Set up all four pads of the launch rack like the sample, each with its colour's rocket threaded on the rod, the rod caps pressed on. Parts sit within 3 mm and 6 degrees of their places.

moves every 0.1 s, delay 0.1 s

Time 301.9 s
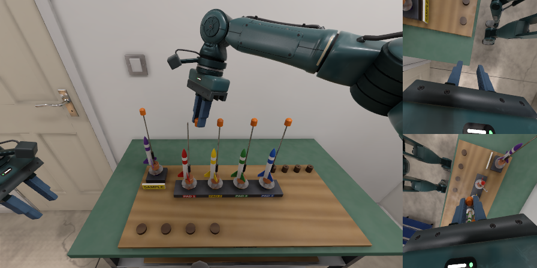C535 R494562344479597488450500586017e564521306 L406593302528596500496501400034e362549233 E500535

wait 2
L500500500
hold
R497500503
R493501507
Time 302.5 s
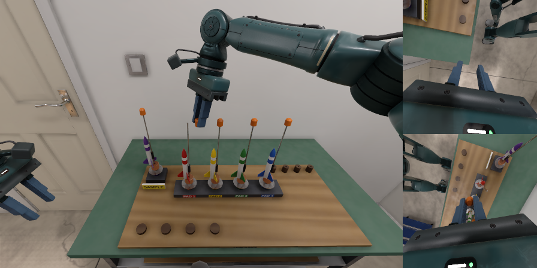C535 R494562345479597488450500587017e564521306 L405593301527596500496501400034e362549233 E500535

R488502511
R485503515
R486502514
R490501510
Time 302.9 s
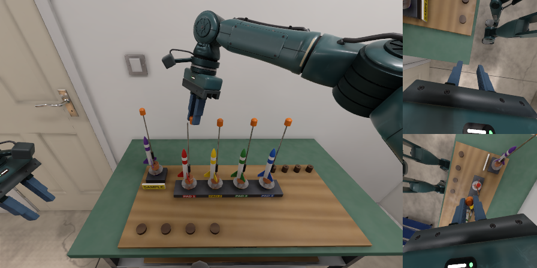C535 R488563350479597488450500586017e554523307 L405593301527596500497501400034e362549233 E500535

R494500505
R497500503
R499502502
R500504501
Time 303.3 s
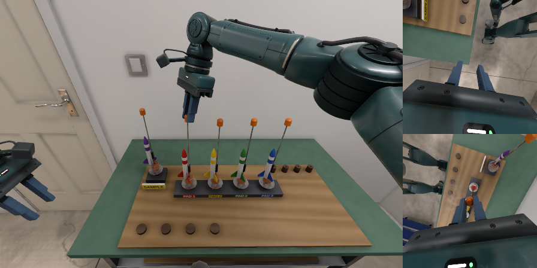C535 R486563352479597488450500586017e551523307 L405593301527596500496501400034e362549233 E500535

R500506500
R500506500
R500505500
hold
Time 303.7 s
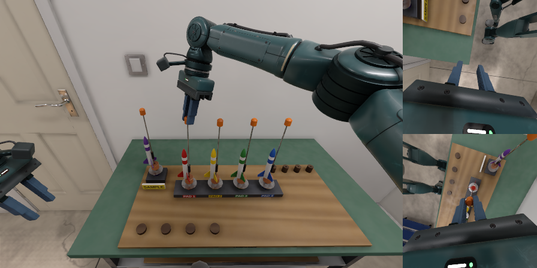C535 R486565352479597488450500586017e552524308 L405593301527596500496501400034e362549233 E500535

hold
hold
R498501501
R497503501
R496505501
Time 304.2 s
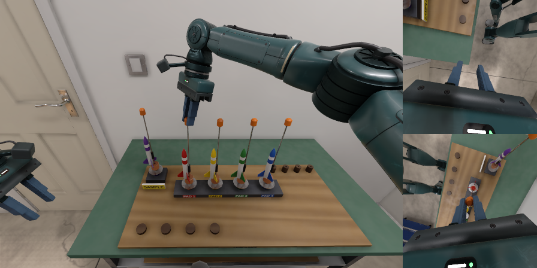C535 R486566352479597488450500586017e551525308 L405593301527596500497501400034e362549233 E500535

R496504501
hold
R499503500
hold
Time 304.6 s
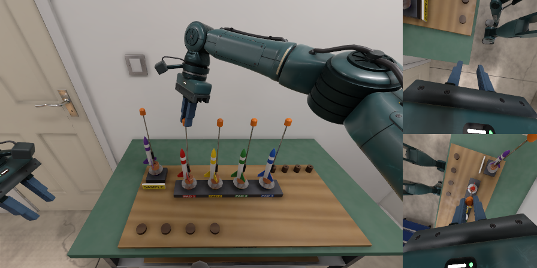C535 R484566353479597489450499587017e550525308 L405593302527596500496501400034e362549233 E500535

hold
R500505500499500499500
R501507500
R501510500
R501513500499500499500
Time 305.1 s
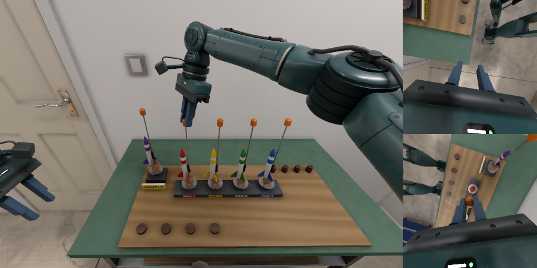C535 R485567353479597488450499587017e550526308 L405593302527596500497501400034e362549233 E500535

R501515500
R501517501
R501517501499499498500
hold
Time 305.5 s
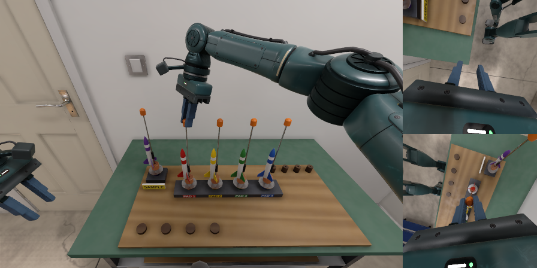C535 R485567353478597488450499586017e550526309 L405593302527596500496501400034e362549233 E500535

hold
R499512500
R499509501
R499505501500500498500
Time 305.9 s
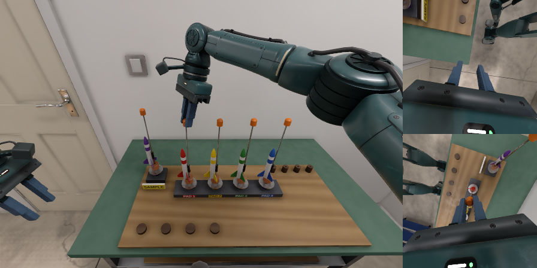C535 R485567353479597488449500586017e549526308 L405593302527596500497501400034e362549233 E500535

R500502500501500497500
R501501500501500496500
R501501500500500497516
hold
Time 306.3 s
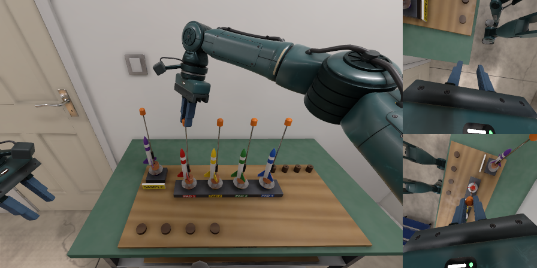C535 R485567353482598489449501586018e548525308 L405593301527596500497501400034e362549233 E500535

hold
R500500500500500499500
hold
hold
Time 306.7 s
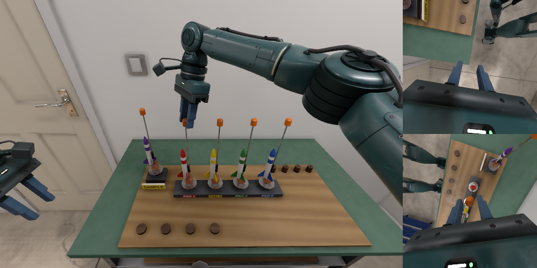C535 R485567353483598488449502586033e548525308 L405593302527596500497501400034e362549233 E500535

hold
R500493500
R501486499e497490497
R505481497
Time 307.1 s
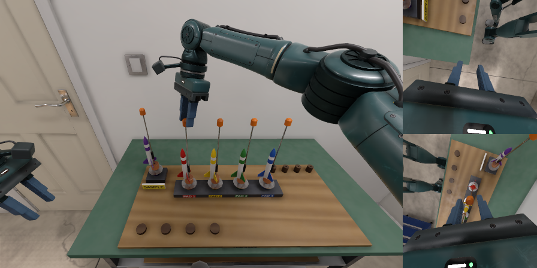C535 R485564352483598488449502586033e547523307 L405593301527596500496501400034e362549233 E500535

R512481493
R526485487
R538490480
R546493476
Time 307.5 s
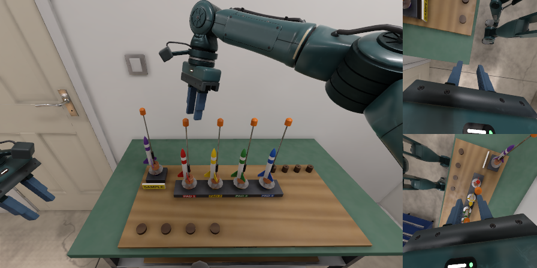C535 R495557347483598489449501586033e561519305 L405593301527596500497501400034e362549233 E500535

R548496474e558495486
R549500474e555497483
R549503475e552503481
R549507476e550507478
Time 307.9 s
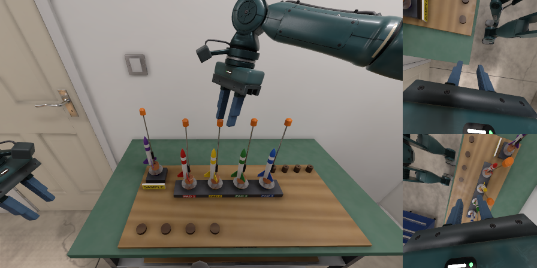C535 R516557336483598489449501586033e585519299 L405593302527596500496501400034e362549233 E500535

R549510476e548509475
R548514477e545512473
R548518478500500500500e542515471
R547522479
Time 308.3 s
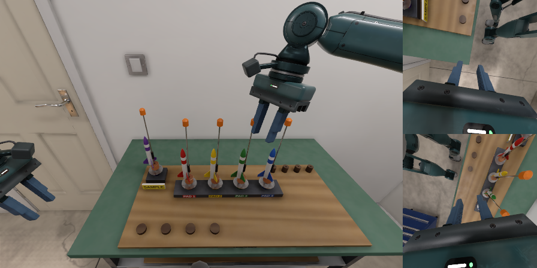C535 R537563326482598489450501586033e605523287 L405593301527596500497501400034e362549233 E500535

R545524480500500500500
R544527481
R543529481500500500500
R542529480
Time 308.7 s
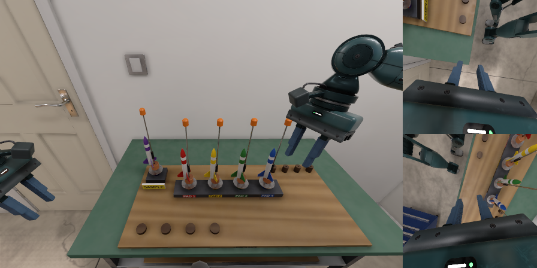C535 R557574318482598489450500586033e620533272 L405593301527596500497501400034e362549233 E500535

R542529480
R542527480500500500500
R543526480
R541524480
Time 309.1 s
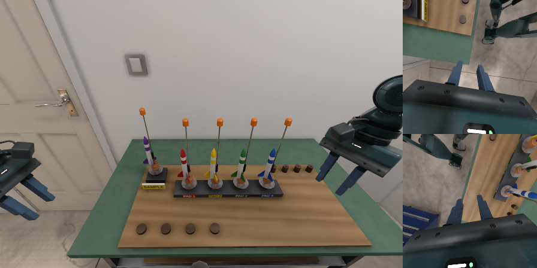C535 R575586309482598490450500586033e629542254 L405593301527596500497501400034e362549233 E500535

R538521481
R528515486
R518509491
R508504496
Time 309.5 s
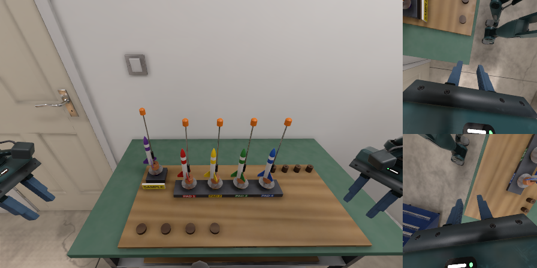C535 R588594303482598490449500586033e631546241 L405593301527596500497501400034e362549233 E500535

hold
hold
R500499500501500500500
hold
R500500500
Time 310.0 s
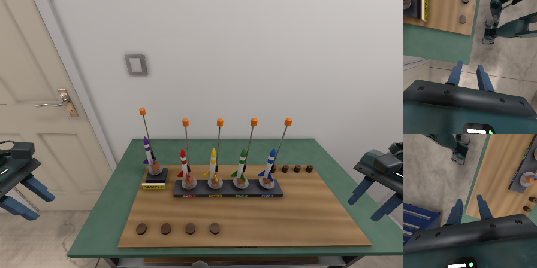C535 R589594302482598490450499586033e631547240 L405593301527596500497501400034e362549233 E500535

hold
hold
hold
hold
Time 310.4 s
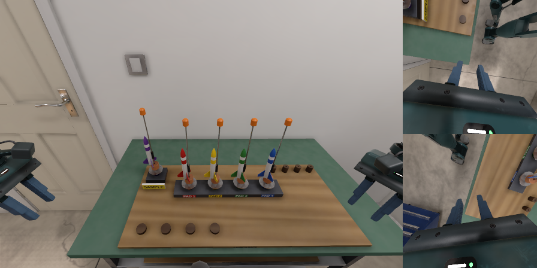C535 R589594302482598490450499586033e631547240 L405593301527596500496501400034e362549233 E500535

hold
hold
hold
hold
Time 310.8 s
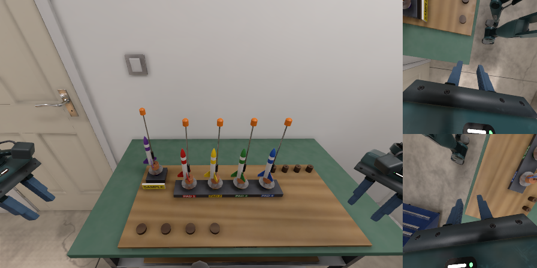C535 R589594302482598490450499586033e631547240 L405593301527596500496501400034e362549233 E500535

done
